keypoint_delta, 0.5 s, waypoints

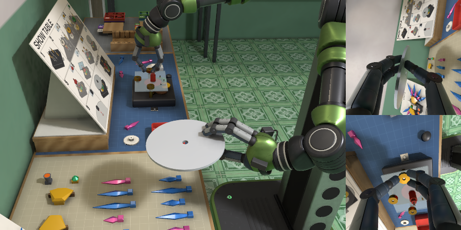R -73 546 1111, 1 100 1, 100 -1 -4, 14, tips 0 -16 144, 12 15 146, -12 14 146. L 89 448 603, -91 -17 37, -16 98 7, 0, tips 0 9 144, 12 -7 146, -12 -7 146. Base. Camera 625, 1 56 83, 100 -2 0

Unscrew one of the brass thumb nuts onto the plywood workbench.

R500496502496501515506501482t500495501i500505500m500505501 L500500500500499500500499501t500476487i500527483m500524486 B500500500
